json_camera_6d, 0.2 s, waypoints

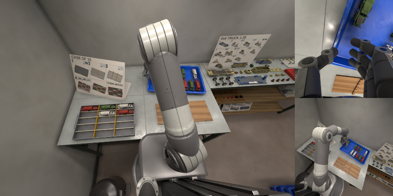R 36 -176 909, 5 54 84, 96 -25 10, 28, tips 0 -27 176, 30 25 178, 0 25 178, -30 25 178. Base. Head -5 57. Camera 771, 0 -54 -84
{"arm": {"position": [0.036, -0.176, 0.909], "rotation": [-0.264, -0.806, 0.530, 0.963, -0.250, 0.099], "gripper": 0.028, "thumb": [0.000, -0.027, 0.176], "index": [0.030, 0.025, 0.178], "middle": [0.000, 0.025, 0.178], "ring": [-0.030, 0.025, 0.178]}, "base": [0.000, 0.000, 0.000], "head": [-0.081, 1.001]}

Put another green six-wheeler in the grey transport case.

{"arm": {"position": [0.048, -0.226, 0.942], "rotation": [-0.083, -0.839, 0.538, 0.996, -0.094, 0.007], "gripper": 0.028, "thumb": [0.000, -0.027, 0.176], "index": [0.030, 0.025, 0.178], "middle": [0.000, 0.025, 0.178], "ring": [-0.030, 0.025, 0.178]}, "base": [0.000, 0.000, 0.000], "head": [-0.080, 1.001]}
